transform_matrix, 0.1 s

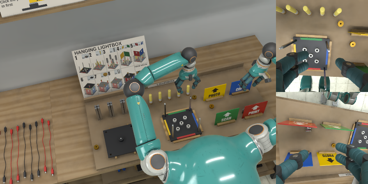R 375 -320 259, 4 22 -97, -19 96 21, 49, tips 0 -34 146, 12 33 146, -12 33 146. L 471 -37 226, 0 0 -100, 1 -100 0, 49, tips 0 34 145, 12 -33 146, -12 -33 146. Base. Camera -558 350 1549, 63 -8 -77, -22 -97 -8
right matrix: -0.982 -0.187 0.038 0.375 -0.174 0.959 0.223 -0.320 -0.078 0.213 -0.974 0.259; gripper: 0.049; thumb: 0.000 -0.034 0.146; index: 0.012 0.033 0.146; middle: -0.012 0.033 0.146
left matrix: 1.000 0.009 0.001 0.471 0.009 -1.000 0.000 -0.037 0.001 0.000 -1.000 0.226; gripper: 0.049; thumb: 0.000 0.034 0.145; index: 0.012 -0.033 0.146; middle: -0.012 -0.033 0.146
base: 0.000 0.000 0.000

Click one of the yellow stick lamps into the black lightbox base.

right matrix: -0.963 -0.270 0.019 0.391 -0.261 0.945 0.199 -0.312 -0.072 0.186 -0.980 0.249; gripper: 0.050; index: 0.012 0.033 0.147; middle: -0.012 0.033 0.147
left matrix: 1.000 0.009 0.000 0.471 0.009 -1.000 0.000 -0.037 0.000 0.000 -1.000 0.226; gripper: 0.050; index: 0.012 -0.033 0.147; middle: -0.012 -0.033 0.147
